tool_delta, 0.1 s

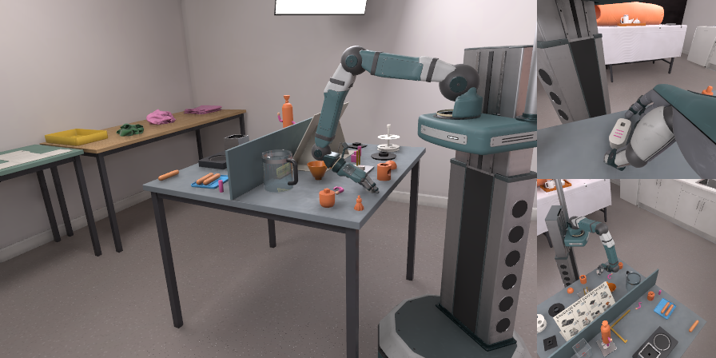R 359 521 1409, 61 75 24, 38 0 -93, 41, tips 15 9 124, 15 85 125, 7 44 74. Base. Camera 536, -2 31 95, 100 7 0

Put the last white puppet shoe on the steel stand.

R500500500500500500494t500506500i500494500m500500500 B500500500
